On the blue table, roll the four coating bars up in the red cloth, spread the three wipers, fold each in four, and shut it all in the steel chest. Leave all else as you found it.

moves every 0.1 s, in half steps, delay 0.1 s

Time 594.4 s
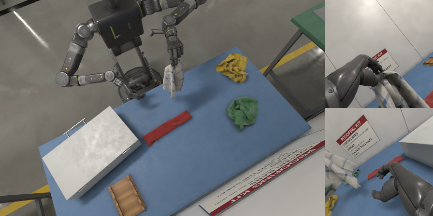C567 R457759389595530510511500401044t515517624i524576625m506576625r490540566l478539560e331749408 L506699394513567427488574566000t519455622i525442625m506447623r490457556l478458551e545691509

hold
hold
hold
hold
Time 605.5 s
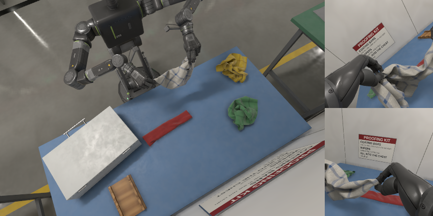C567 R479720379565575488537455419000t512537625i525544624m506550626r490543556l478541551e364721391 L530713408511591461473541587000t519455622i525442625m506447623r490457556l478458551e546690522

R505430507471494512500e517446499 L498536506519494506500e496490486
R508428507471494512500e518446500 L496536505517494504500e496492483
R508428507473494513500 L495538503519494506500
R506444505478494510500 L496528502515494505500
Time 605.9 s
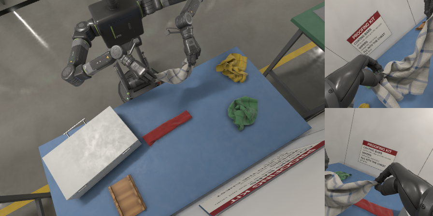C567 R481706380559577476545443431000t512537625i525544623m506550626r490543556l478541551e368710391 L529722409509596474468528591000t519455622i525442625m506447623r490457556l478458551e545688519

R500468503
hold
L496496502
hold
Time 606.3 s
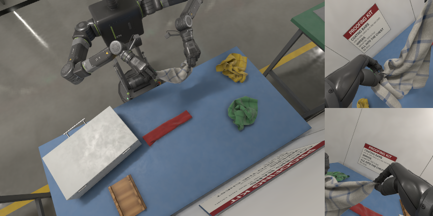C567 R481702380558577473548441435000t512537625i525544623m506550626r490543556l478541551e368707391 L529724410508597477466524591000t519455622i525442625m506447623r490457556l478458551e545688517

hold
hold
L497496500
hold
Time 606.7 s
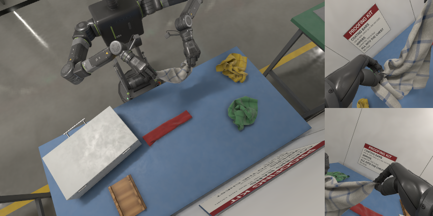C567 R481702380558577473548441435000t512537625i525544623m506550626r490543556l478541551e368707391 L529724410508597477466525591000t519455622i525442625m506447623r490457556l478458551e545688517

hold
hold
hold
hold
